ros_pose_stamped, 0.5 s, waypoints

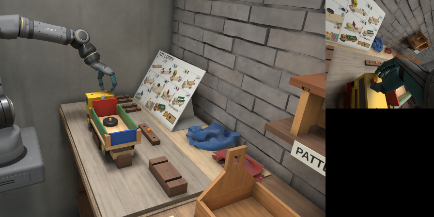R 455 96 190, 0 0 -100, 69 -72 0, 23, tips 13 21 105, 21 57 105, 5 57 105. Camera 147 -914 576, 45 79 -41, 88 -47 6
pose: {position: {x: 0.4550, y: 0.0957, z: 0.1897}, orientation: {x: 0.928, y: 0.373, z: -0.001, w: 0.001}}
gripper: {position: 0.0230}
thumb: {thumb_x: 0.0127, thumb_y: 0.0210, thumb_z: 0.1046}
index: {index_x: 0.0207, index_y: 0.0567, index_z: 0.1052}
middle: {middle_x: 0.0051, middle_y: 0.0565, middle_z: 0.1050}

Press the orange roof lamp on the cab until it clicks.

pose: {position: {x: 0.4640, y: 0.0877, z: 0.1980}, orientation: {x: 0.928, y: 0.373, z: 0.000, w: -0.001}}
gripper: {position: 0.0245}
thumb: {thumb_x: 0.0128, thumb_y: 0.0207, thumb_z: 0.1040}
index: {index_x: 0.0198, index_y: 0.0577, index_z: 0.1054}
middle: {middle_x: 0.0051, middle_y: 0.0574, middle_z: 0.1049}
